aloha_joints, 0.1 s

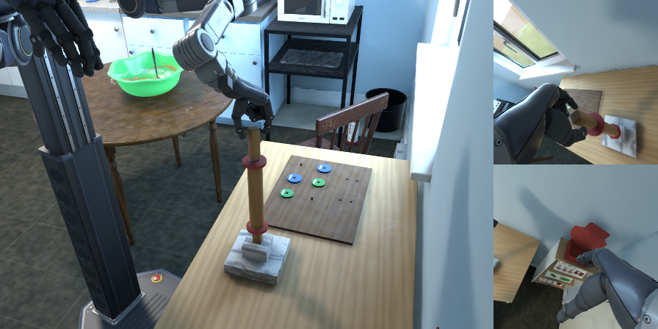R joints 54 99 -32 81 71 -115 18, 486 -341 718, 0 0 -100, 100 0 0, 96, tips 15 -12 123, 21 106 124, 4 106 125, -13 107 122, -28 104 102. L joints 4 94 -97 74 64 -104 121, 549 45 419, 1 0 -100, -60 -80 0, 24, tips 15 -20 124, 15 -74 126, 6 -43 74, -10 -40 66, -21 -39 59. Torso joints 839. Base. Camera 1034 -708 933, -46 69 -56, 84 54 -4
[0.068, 1.635, -1.701, 1.291, 1.113, -1.809, 2.108, 0.25, 0.015, -0.020, 0.124, 0.015, -0.074, 0.126, 0.006, -0.043, 0.074, -0.010, -0.040, 0.066, -0.021, -0.039, 0.059, 0.937, 1.734, -0.552, 1.405, 1.238, -2.006, 0.320, 1.00, 0.015, -0.012, 0.123, 0.021, 0.106, 0.124, 0.004, 0.106, 0.125, -0.013, 0.107, 0.122, -0.028, 0.104, 0.102, 0.839, 0.000, 0.000, 0.000]

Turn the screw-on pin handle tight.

[0.067, 1.635, -1.701, 1.290, 1.113, -1.809, 2.108, 0.19, 0.015, -0.024, 0.124, 0.015, -0.068, 0.126, 0.006, -0.043, 0.074, -0.010, -0.040, 0.066, -0.021, -0.039, 0.059, 0.937, 1.733, -0.552, 1.405, 1.238, -2.006, 0.319, 1.00, 0.015, -0.012, 0.123, 0.021, 0.106, 0.124, 0.004, 0.106, 0.125, -0.013, 0.107, 0.122, -0.028, 0.104, 0.102, 0.839, 0.000, 0.000, 0.000]
